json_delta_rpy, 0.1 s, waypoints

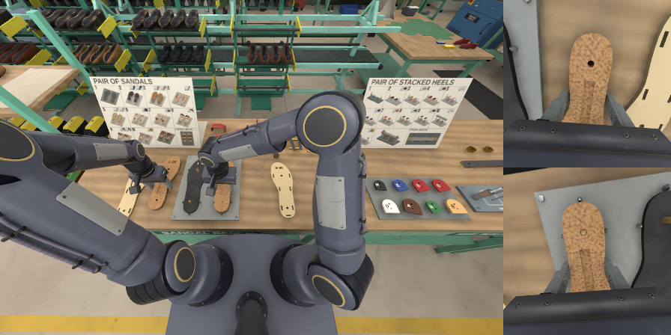R 345 110 34, 0 0 -100, 4 100 0, 55. L 360 371 14, 0 0 -100, -2 100 0, 63. Base. Head 0 56. Camera 43 1 627, 56 0 -83, 0 -100 0

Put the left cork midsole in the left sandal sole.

{"right": {"position": {"x": 0.1, "y": 0.0, "z": -0.7}, "rotation": {"roll": 0.0, "pitch": -0.3, "yaw": 0.1}, "grip": 0.42}, "left": {"position": {"x": -0.2, "y": 0.0, "z": 0.8}, "rotation": {"roll": -0.1, "pitch": 0.1, "yaw": -0.1}, "grip": 0.15}, "base": {"forward": 0.2, "left": -0.2, "turn_left": 0.0}, "head": {"pan": -0.1, "tilt": -0.3}}
